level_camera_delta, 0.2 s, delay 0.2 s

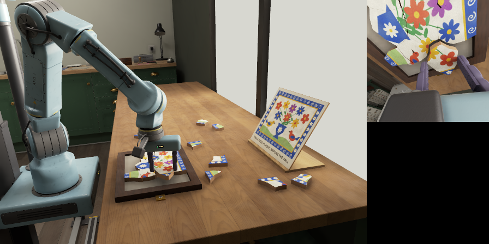R -101 345 678, 0 100 0, 100 0 -1, 53. Base. Camera 397, -2 30 95, 100 5 0

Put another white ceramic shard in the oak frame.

R500507500500500500491
